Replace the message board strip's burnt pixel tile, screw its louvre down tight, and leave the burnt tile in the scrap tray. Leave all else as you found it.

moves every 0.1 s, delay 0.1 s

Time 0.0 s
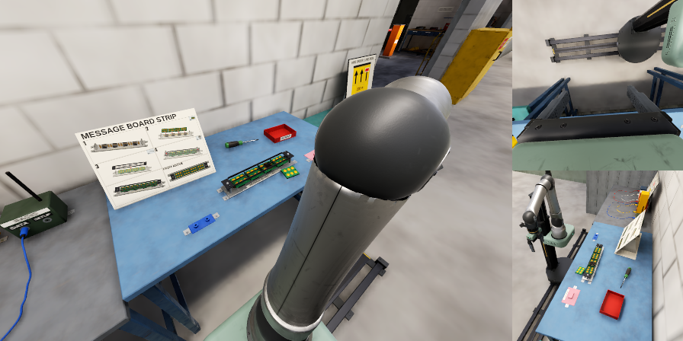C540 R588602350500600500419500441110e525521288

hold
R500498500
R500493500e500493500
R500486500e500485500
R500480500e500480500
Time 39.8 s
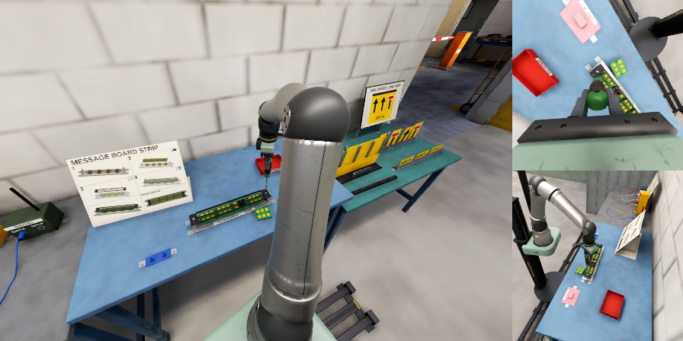C540 R511621401500600499463499407031e520530318

R500500500500557500500
R500499500500557500500
R500499500500558500500
R500500500500558500500e495500500
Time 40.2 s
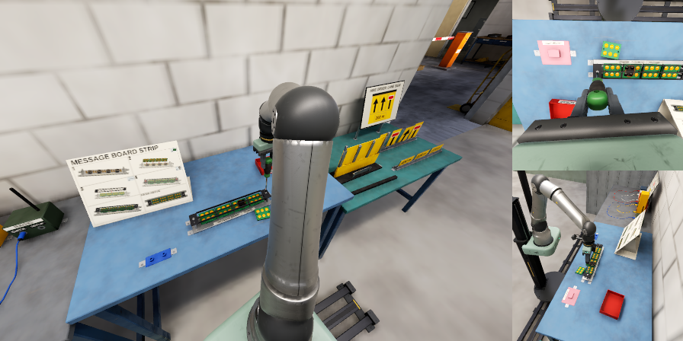C540 R511621401500600499405500470031e516530317

R500500500500557500500
R501500500500557500500
R500500500500557500500
R500500500500557500500
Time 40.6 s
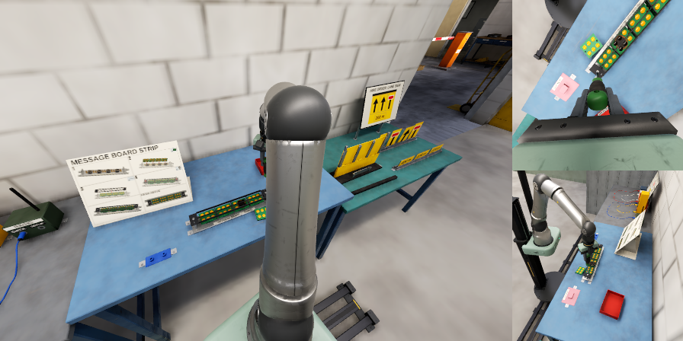C540 R511621401499600500416500554031e513529317

R500500500500558500500
R500500500500558500500
R499500500500557500500
R500500500500557500500
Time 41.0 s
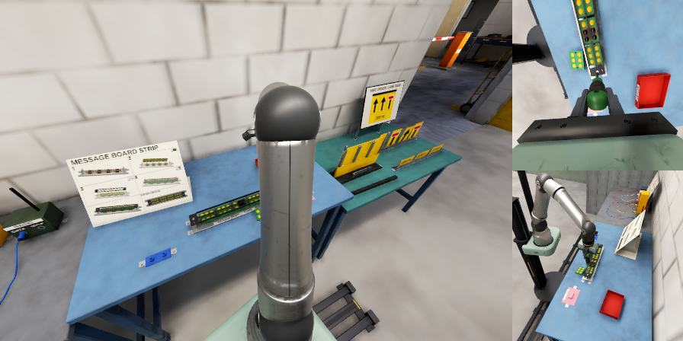C540 R511621401499600500489500599031e509529317

R500500500500557500500
R500500500501557500500
R500500500501554500500e494499499
R500502500500533500500
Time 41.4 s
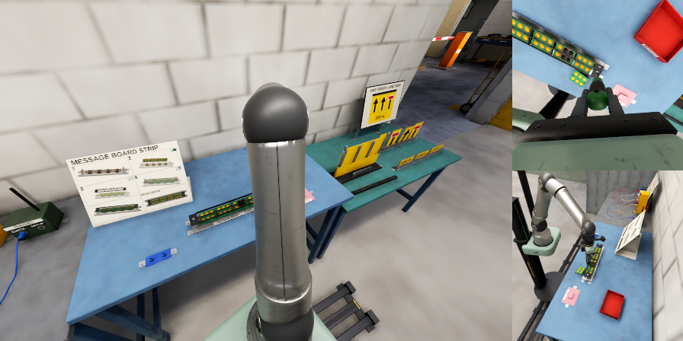C540 R511621401500600501569499573031e506530317

R500505500500511500500
R500505500
R500504500500496500500
R500504500500475499500
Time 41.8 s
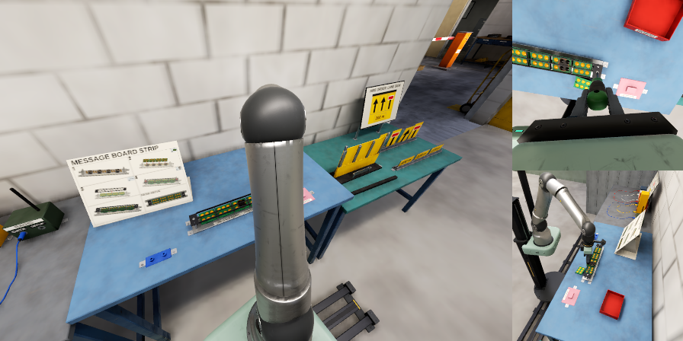C540 R511623402500600501574499567031e505530317

R500504500500453499500
R501503500499444500500
R501503500499442500500
R500503500500442499500
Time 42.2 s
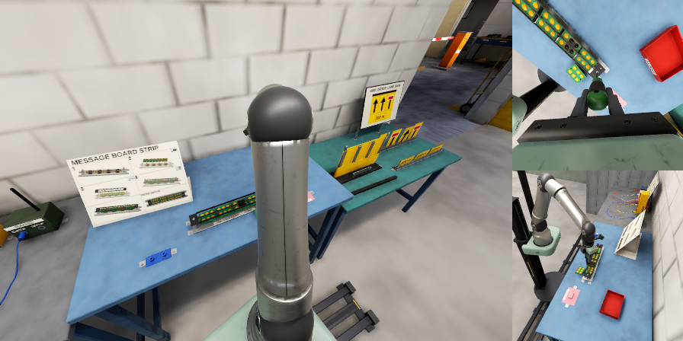C540 R511623401499600501504499600031e509530318

R500503500500442499500
R501503500500441500500
R501503500500442500500
R500503500500442499500e512501502
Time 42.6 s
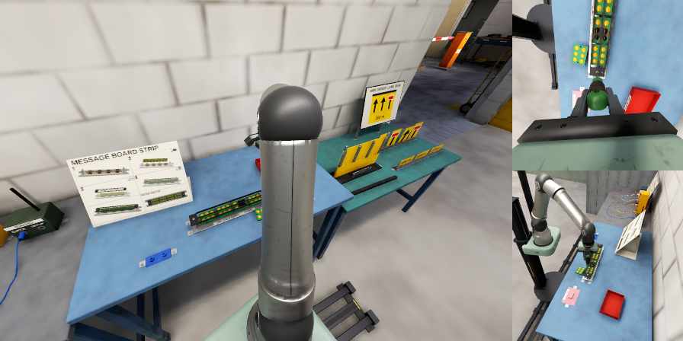C540 R511623401499600500426499567031e512530318

R500503501500442499500
R501503501500442500500
R501503500500441500500
R500503500500441500500
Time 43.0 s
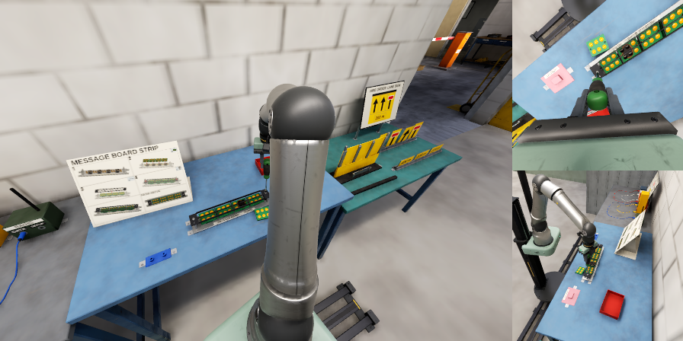C540 R511623401500600499401499484031e517530318

R500503500500442500500
R500503500500442500500
R500503500500441500500
R500503500500441500500
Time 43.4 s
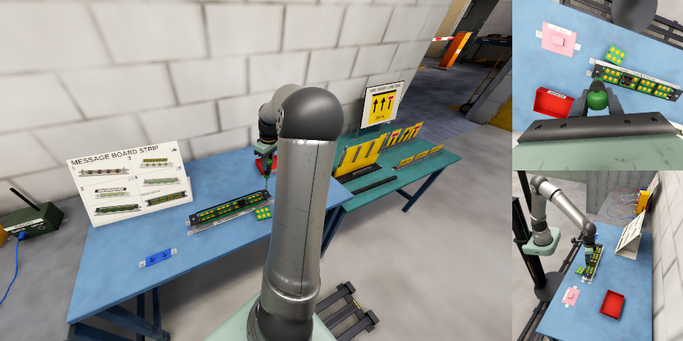C540 R511623401501600499450499413031e520530319

R500502500500442500500
R501502500500442500500
R501502500500441500500e514503501
R500502500500442500500
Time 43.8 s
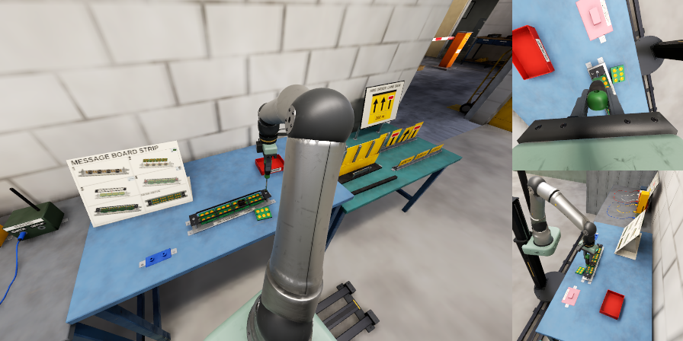C540 R511623401501600500536499407031e525531319

R500502500500446500500
R500502500500466500500
hold
hold
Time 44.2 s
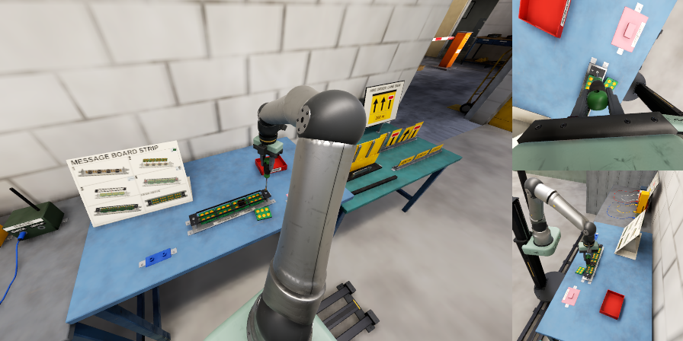C540 R511623401501600500577499436031e528531319

R500502500500499500500
hold
hold
R500498500
R500494500500504500500
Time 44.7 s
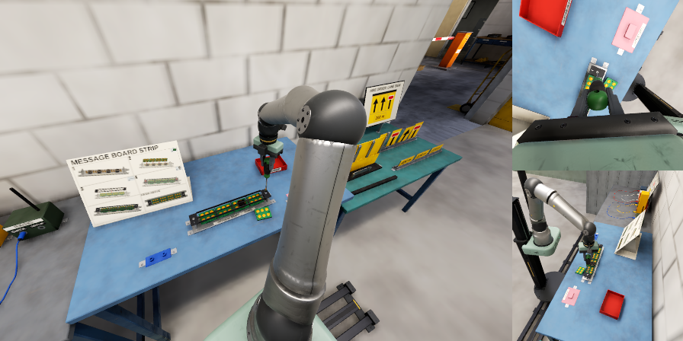C540 R511623401501600500578499437031e528531318

R500494500500524500500
R500497500500546500500
R500499500500556500500
R500499500500557500500
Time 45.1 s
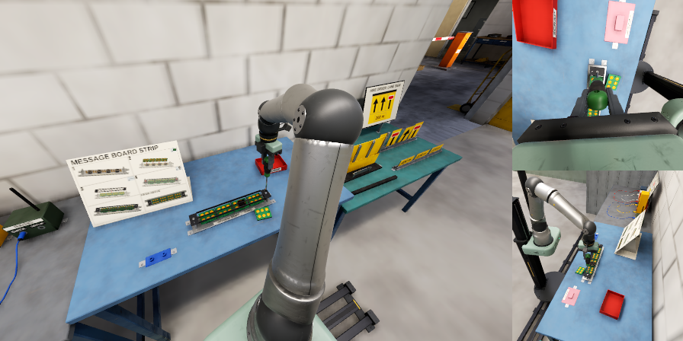C540 R511621401501600500539499408031e524530318

R500500500500557500500
R500500500500557500500
R500500500500558500500
R500499500500557500500
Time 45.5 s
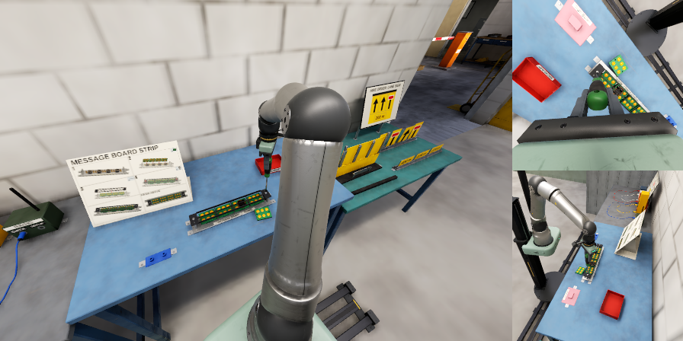C540 R511621401500600499454499411031e520530318

R500499500500557500500
R500500500500558500500
R500500500500557500500e495499500
R500500500500557500500
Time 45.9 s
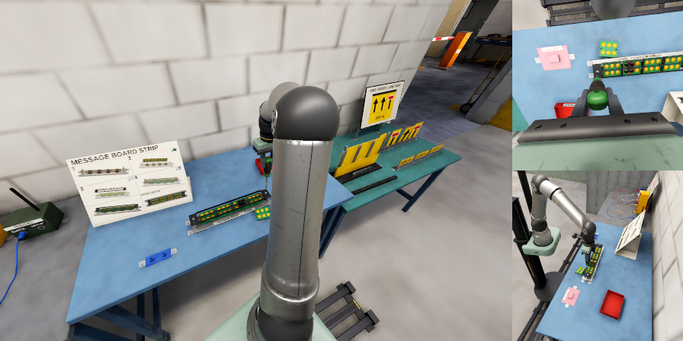C540 R511621401500600499402499480031e516530317

R500500500500558500500
R499500500500558500500
R500500500500557500500
R500500500500557500500
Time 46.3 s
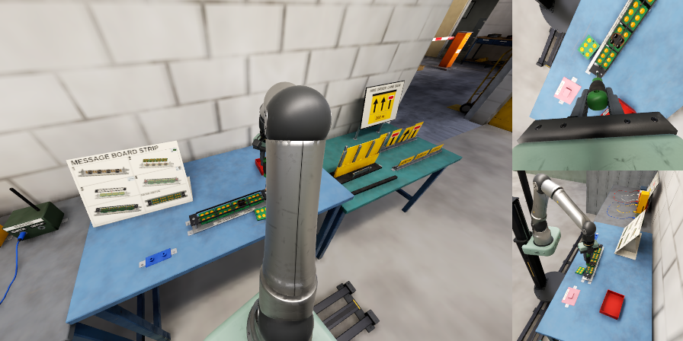C540 R511621401499600500423500564031e513529317

R500500500500557500500
R500500500500558500500
R500500500500558500500
R500500500500557500500e494500499
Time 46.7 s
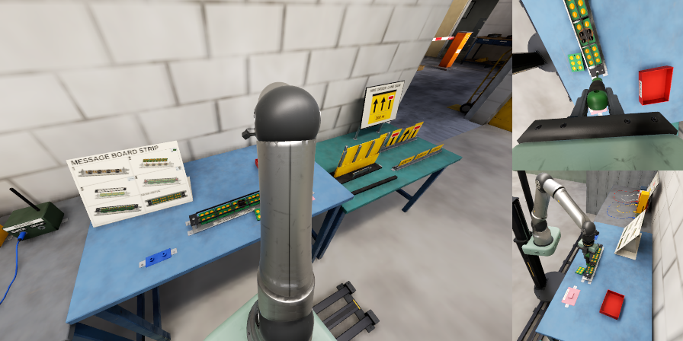C540 R511621401499600500501500600031e508529317

R500500500500557499500
R501500500501553499500
R499502500501533500500
R500504500
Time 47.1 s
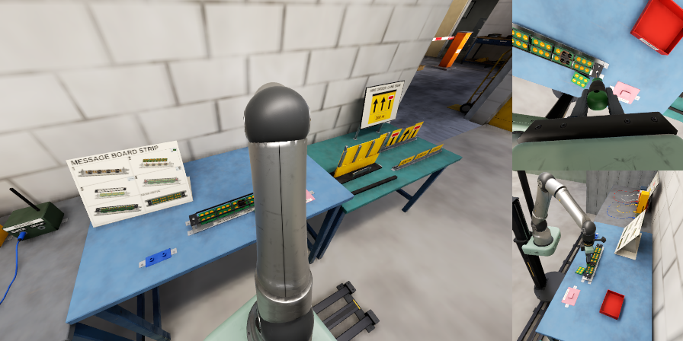C540 R511621401501600501573499569031e506529317

R500505500
R500505500500496500500
R500503500500476500500
R500503500500454500500
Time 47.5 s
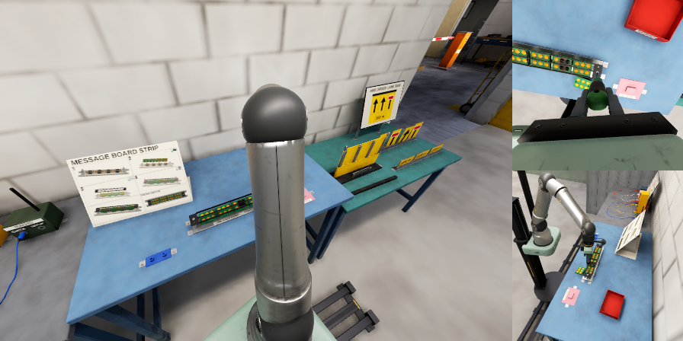C540 R511623402500600501570499571031e506530317

R500502500500444500500
R500502500500442500500
R500502501499441500500
R500502500500441500500
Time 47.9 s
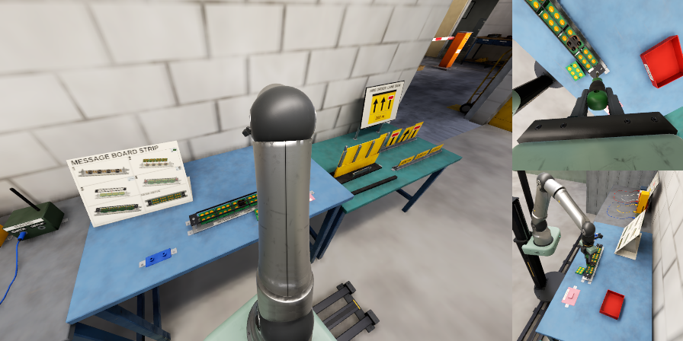C540 R511623401499600501494499600031e510530318

R500502500500441500500e512500501
R500502500500442500500
R501502500500442500500
R500502500500441500500
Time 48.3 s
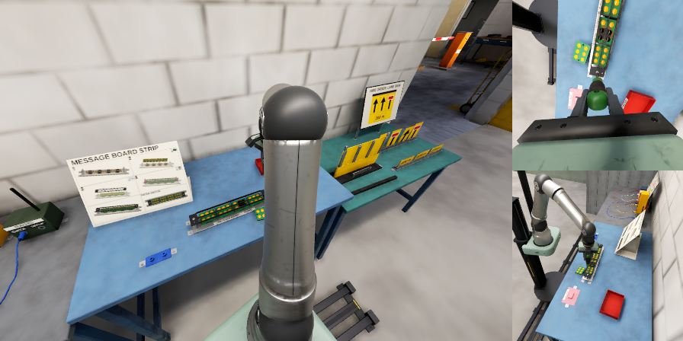C540 R511623401499600500419499558031e514530318

R500502500500441500500
R500502500500442500500
R500502500500442500500
R500502500500441500500
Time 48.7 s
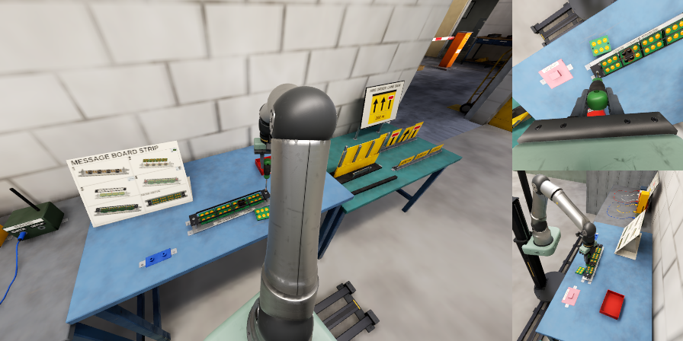C540 R511623401500600499403499474031e518530318

R500502500500441500500
R500502500500442500500e513502501
R500502500500442500500
R501502500500442500500
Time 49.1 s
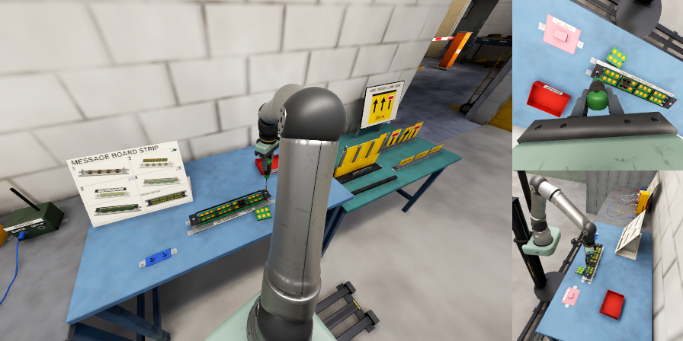C540 R511623401501600499460500408031e522531319

R500502500500442500500
R500502500500441500500
R500502500500441500500
R500502500500446500500
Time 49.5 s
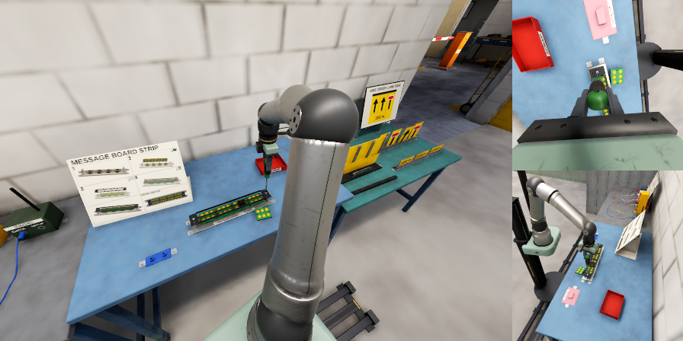C540 R511623401501600500546499411031e526531318

R500502500499466500500
hold
hold
R500502500500499500500
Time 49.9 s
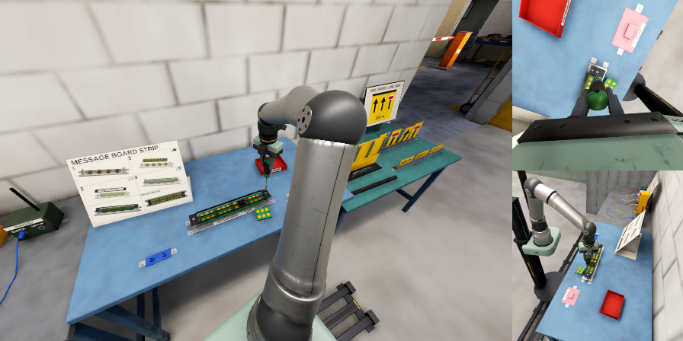C540 R511623401501600500577499436031e528531319

hold
hold
R500497500
R500493500500504500500
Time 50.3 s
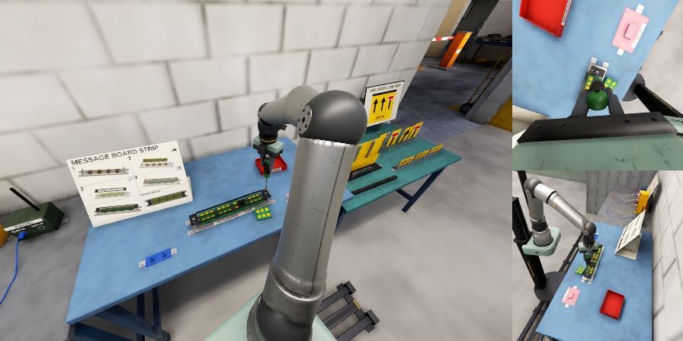C540 R511622401501600500578499437031e528531318

R500494500500524500500
R500498500500546500500
R500499500500556500500
R500499500500557500500
